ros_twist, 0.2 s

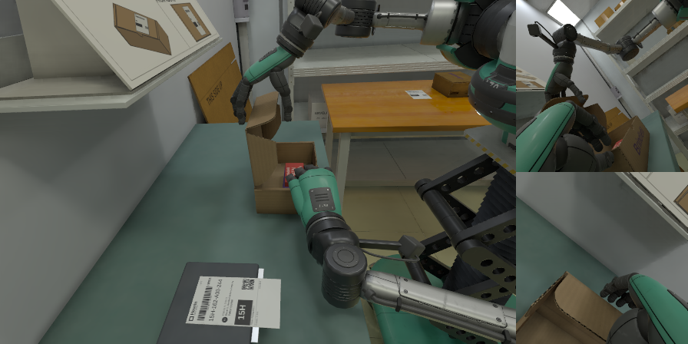R 579 15 987, 0 1 -100, 100 1 0, 82, tips 15 -2 124, 21 95 125, 4 95 125, -13 95 122, -28 96 106. L 481 123 875, 9 -80 -59, -9 58 -81, 6, tips 15 -36 125, 21 -58 125, 4 -58 125, -12 -58 122, -28 -61 109. Base. Camera 534 565 1201, 10 -84 -54, -99 -8 -7

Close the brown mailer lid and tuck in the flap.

right_twist: {linear: {x: 0.000, y: 0.000, z: 0.000}, angular: {x: 0.00, y: 0.00, z: 0.00}}
right_gripper: {position: 0.082}
right_thumb: {thumb_x: 0.000, thumb_y: 0.000, thumb_z: 0.000}
right_index: {index_x: 0.000, index_y: 0.000, index_z: 0.000}
right_middle: {middle_x: 0.000, middle_y: 0.000, middle_z: 0.000}
right_ring: {ring_x: 0.000, ring_y: 0.000, ring_z: 0.000}
right_little: {little_x: 0.000, little_y: 0.000, little_z: 0.000}
left_twist: {linear: {x: -0.001, y: -0.015, z: -0.026}, angular: {x: -0.04, y: 0.01, z: -0.01}}
left_gripper: {position: 0.007}
left_thumb: {thumb_x: 0.000, thumb_y: 0.000, thumb_z: 0.000}
left_index: {index_x: 0.000, index_y: 0.000, index_z: 0.000}
left_middle: {middle_x: 0.000, middle_y: 0.000, middle_z: 0.000}
left_ring: {ring_x: 0.000, ring_y: 0.000, ring_z: 0.000}
left_little: {little_x: 0.000, little_y: 0.000, little_z: 0.000}
cmd_vel: {linear: {x: 0.000, y: 0.000}, angular: {z: 0.00}}
